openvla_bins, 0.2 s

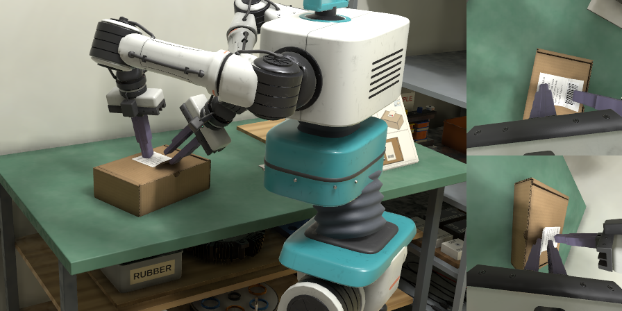R -143 -2 1718, -57 48 66, -50 -85 18, 16. L -210 -9 1772, 13 84 52, 93 7 -35, 0. Base. Camera 707, 4 -94 -35

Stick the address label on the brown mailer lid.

133 126 123 128 128 128 32 128 128 128 128 128 128 0 128 128 128
